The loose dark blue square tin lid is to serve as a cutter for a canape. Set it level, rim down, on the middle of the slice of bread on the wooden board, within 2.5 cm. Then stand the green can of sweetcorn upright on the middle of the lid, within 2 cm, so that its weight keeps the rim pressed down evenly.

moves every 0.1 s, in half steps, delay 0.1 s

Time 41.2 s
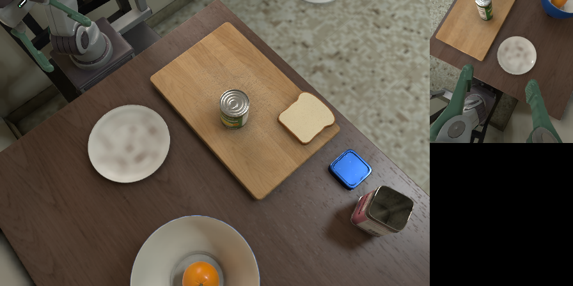C571 R427652354547586478442510419100

hold
R508502499502496500500
R520504496504488500500
R537508492506480495500
R557514488507474491500
R569516485505472485500
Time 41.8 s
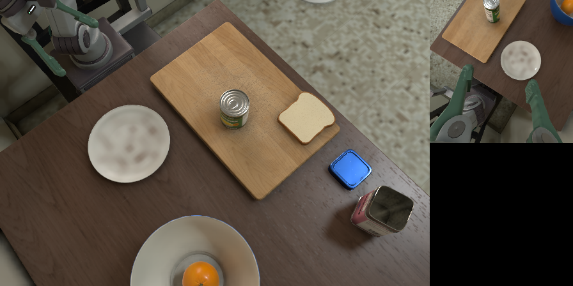C571 R433653352550585486452514414100

R577516484500474478500
R577514482495480470500
R575514482491486467500
R577514482490492465500
R580514480490496463500
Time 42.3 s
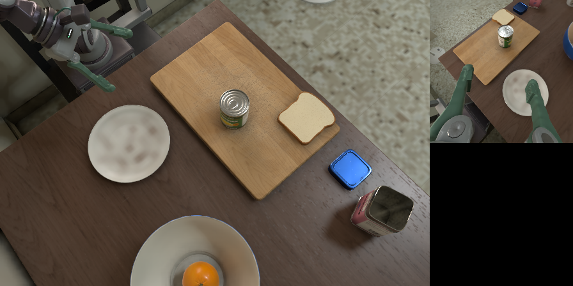C571 R454658347570571495474519405100

R588516477490500465500
R594518474491502467500
R598518472491504469500
R600520472491508475500
R598520472490512481500
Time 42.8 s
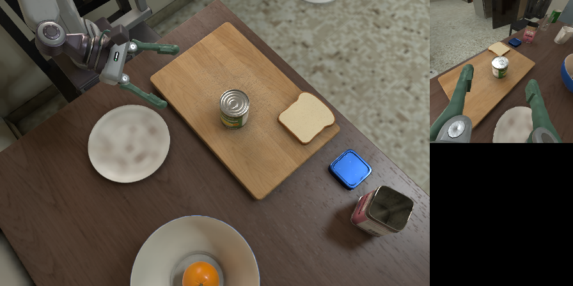C571 R480662340588546490480518404100

R597522470489516487500
R595522468487518493500
R595522468488520499500
R595524470488520503500
R595526470488522505500
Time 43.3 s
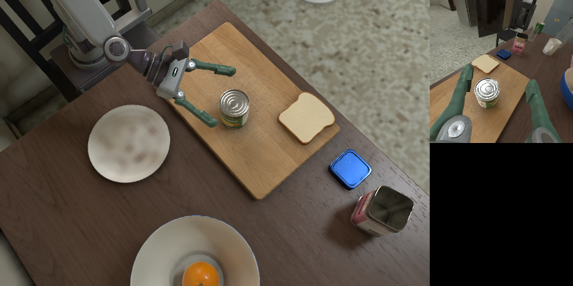C571 R507669332588539473467510406100

R595528468489522509500
R595528468491524513500
R593530470493524515500
R591532470498522516500
R589534471501522514500
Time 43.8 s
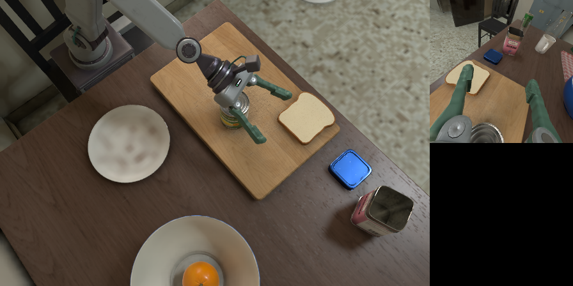C571 R533678325576546453448498415100

R585534471505520514500
R580534474507514511500
R576538476507512507500
R572540478506508503500
R570540479504504498500
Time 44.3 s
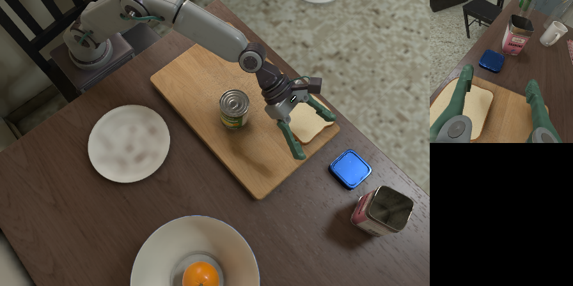C571 R555689318562557446436497423100

R560536480501502494500
R545528485499502494500
R527516491497500494500
R514508495
R506502495
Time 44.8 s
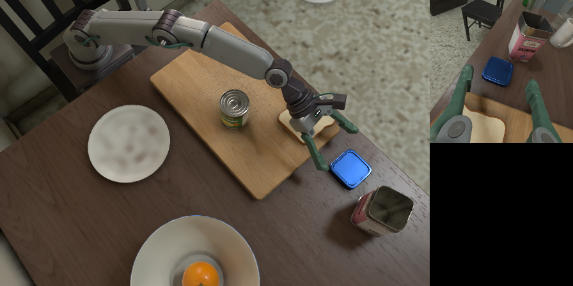C571 R568697315564555446435500424100

hold
hold
R500500500
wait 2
R512518495
R525534489498500498500
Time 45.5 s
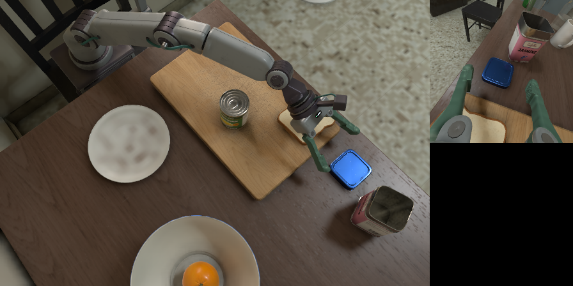C571 R568697315564554446435500424100

R525540487
R517534490
R511524493
R508518495
hold
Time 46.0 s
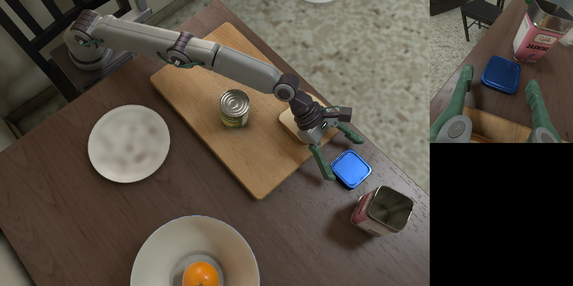C571 R573706312564553445435500424100

R500502498
hold
R500500500500500500474
hold
hold
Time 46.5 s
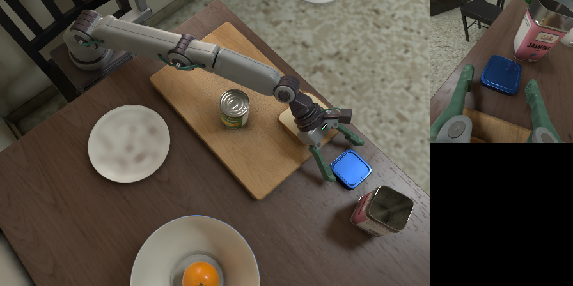C571 R573707312564553445435500424093

hold
hold
hold
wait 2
R496482504
R493464509
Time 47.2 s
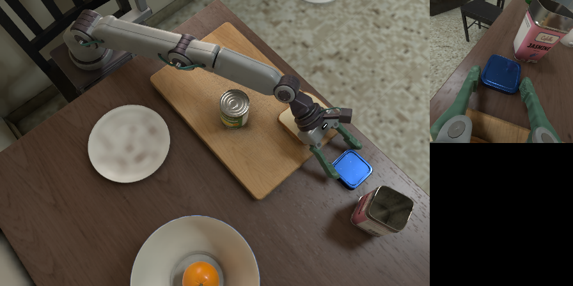C571 R573707312564553445435500424076

R484448520500502498500
R477448531
R475460531500502500500
R486484516
R496496504
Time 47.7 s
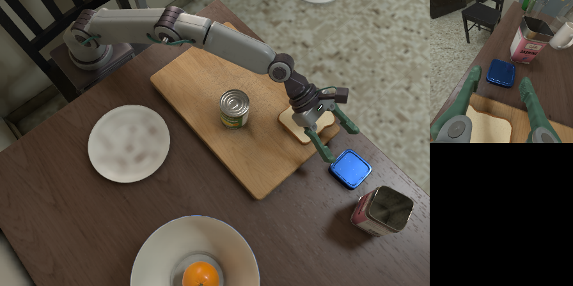C571 R568695318564553444434500425074

hold
R500500500500500500526
R503508494
R512520483500498500500
R516530476
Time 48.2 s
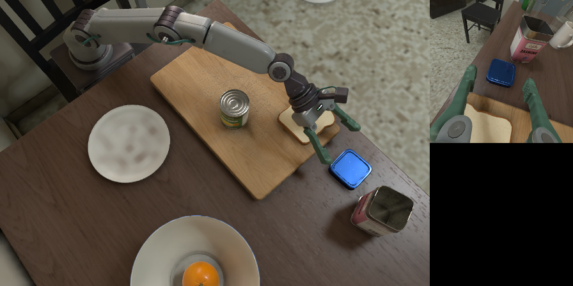C571 R569696317564553444434500425098

R516532478
R514532482500498500500
R513532487
R511528489
R507522493
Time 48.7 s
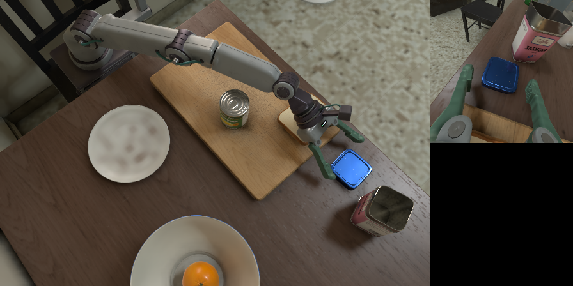C571 R573705312564553445435500424100

R504512496
R502504498
hold
R500500500500500500473
hold
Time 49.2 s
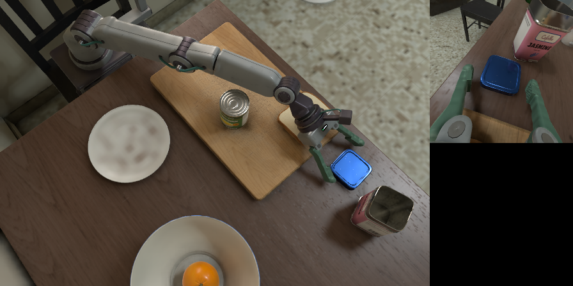C571 R573707311564553445435500424100

hold
hold
hold
R500498502
R498496502
R492492505
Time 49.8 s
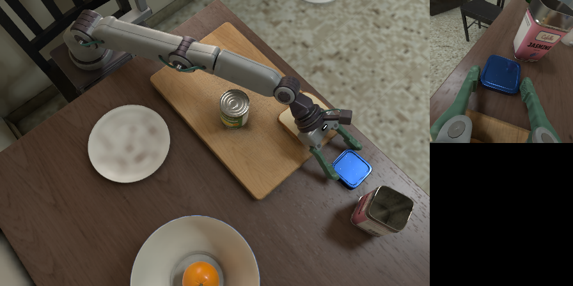C571 R573707312564553445435500424078

R487492511
R484492516
R483492514
R487494511
hold
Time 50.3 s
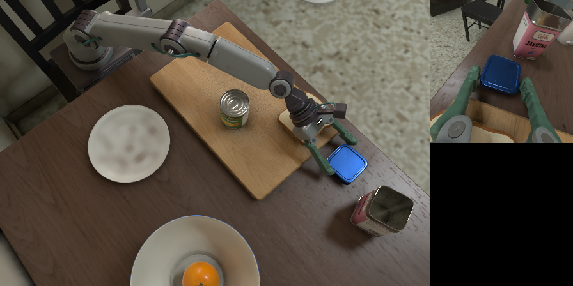C571 R570705314564553445435500424078

R498500502
hold
hold
R496480504
R491460511
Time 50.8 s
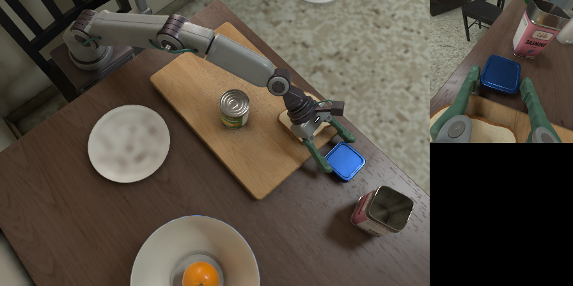C571 R569705315564553445435500424078

R479450526500502500500
R468452540500504500500
R461464548500506500500
R459482552
R457492555500504500500
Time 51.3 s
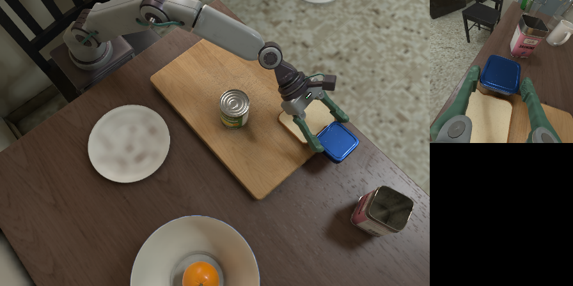C571 R562693325563553443433500426078

R457498555502504502500
R457502553502506502500
R461506550
R470506537
R478506524
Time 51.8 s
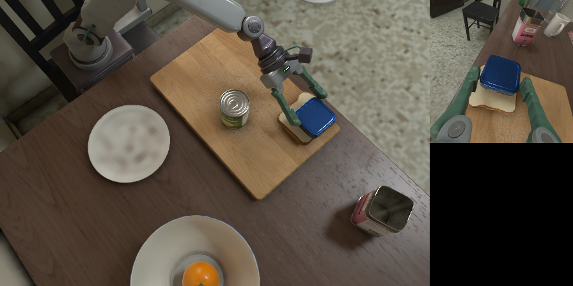C571 R551692339561553441431500428078

R489506513
R497502506500502500500
R498500502
hold
hold
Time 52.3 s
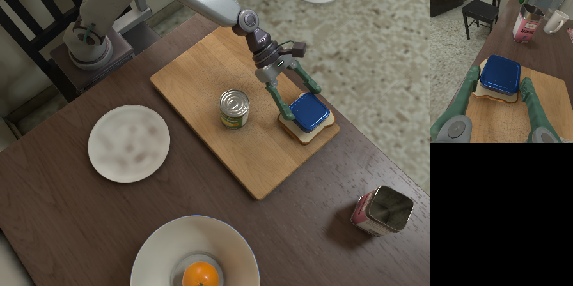C571 R549693342561553441430500429078

R502514500
R504526502
R504526502
R502520500
R500510500
hold
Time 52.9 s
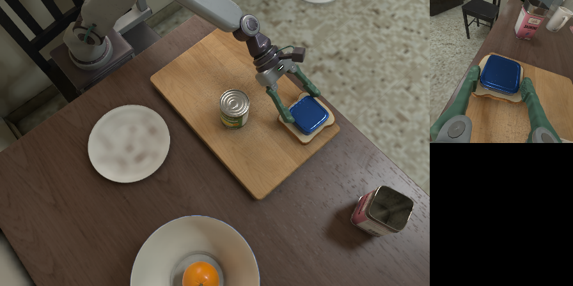C571 R550698342561553441430500429078

R500502500
hold
R500502498500500500522
hold
hold
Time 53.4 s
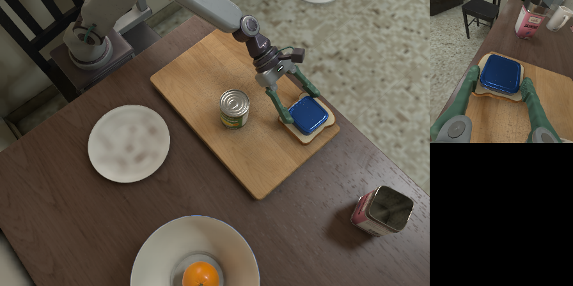C571 R550699342561553441430500429085

hold
hold
hold
R496482502
R490466505
R478458504502500502500
